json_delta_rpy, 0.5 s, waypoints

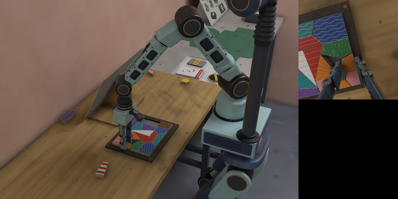R 395 272 38, 1 1 -100, -1 100 1, 33. Base. Camera -299 1390 1086, 39 -75 -54, -89 -46 -1

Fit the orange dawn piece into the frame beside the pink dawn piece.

{"arm": {"position": {"x": 0.2, "y": 0.0, "z": 0.3}, "grip": 0.39}, "base": {"forward": 0.2, "left": 0.2, "turn_left": 0.0}}
